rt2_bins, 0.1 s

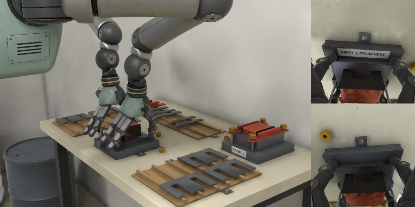R 357 -75 40, 1 15 -99, -100 -1 -1, 98, tips 0 -58 145, 23 101 131, 0 57 146, -23 101 131. L 356 43 39, 1 -14 -99, 100 1 0, 98, tips 0 59 145, 23 -101 130, 0 -57 147, -23 -102 130. Base. Camera -221 -1081 470, 53 81 -27, 83 -55 -3

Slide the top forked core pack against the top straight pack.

0 128 126 129 128 128 128 53 128 127 128 128 128 128 128 129 128 128 128 128 128 129 128 128 128 128 54 128 129 128 128 128 128 128 127 128 128 128 128 128 128 128
